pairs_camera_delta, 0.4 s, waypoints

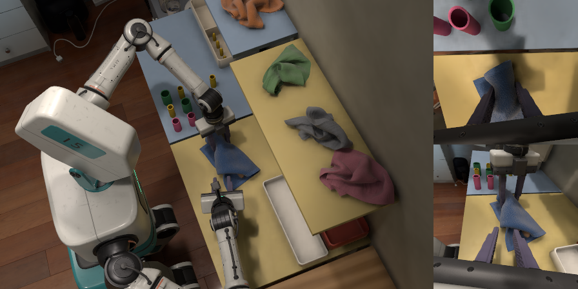R 18 123 1566, 0 -37 93, 99 -10 -4, 34. L 14 -1 1696, 13 53 84, 88 -44 14, 46. Base. Camera 1515, -9 -47 -88

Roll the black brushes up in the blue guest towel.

R: position x=+11 y=+11 z=+32 rotation rx=-1.8 ry=-4.1 rz=-8.1 grip=-1 | L: position x=+0 y=+0 z=+1 rotation rx=+0.0 ry=+0.1 rz=+0.0 grip=-1 | base forward=+0 left=+0 turn_left=+0.0
